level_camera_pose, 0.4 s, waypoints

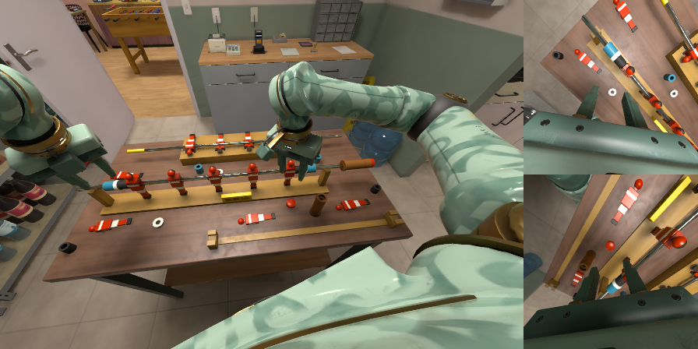R 79 348 297, 11 99 1, -83 8 54, 43. L -375 311 248, -13 98 15, 74 0 67, 42. Base. Head -23 50. Camera 524, 0 77 64, 100 0 0
R520587324511599501417508554043 L406578312487598515574500567042 B500500500 E500500

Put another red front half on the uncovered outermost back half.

R513589320513599501402512512043 L406578312487598515574500567043
